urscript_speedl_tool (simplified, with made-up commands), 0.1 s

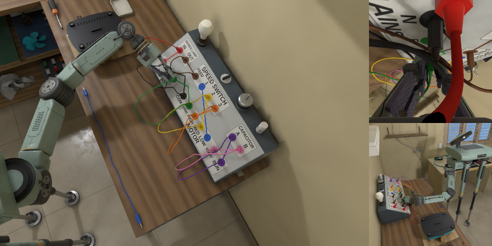R 24 903 601, 72 45 -53, 68 -58 45, 13. Base. Camera 1008, 9 91 40, 100 -10 0

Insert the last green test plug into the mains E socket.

speedl(in_tool([0.009, 0.001, 0.002, 0.00, 0.00, 0.00]), a=5)
rq_move(247)
set_base([0.000, 0.000, 0.00])
